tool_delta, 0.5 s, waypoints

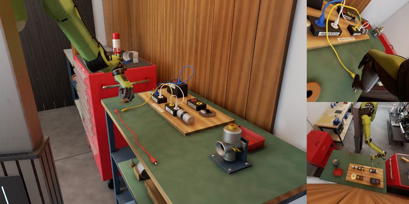R -166 465 1166, -18 97 -13, 74 5 -67, 11, tips 17 29 106, 18 65 108, 6 43 75, -10 40 66. Base. Camera 518, -1 38 93, 100 3 0

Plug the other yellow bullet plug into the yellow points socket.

R491513523494493516499t501500500i500500500m500500499r500500500 B501500500
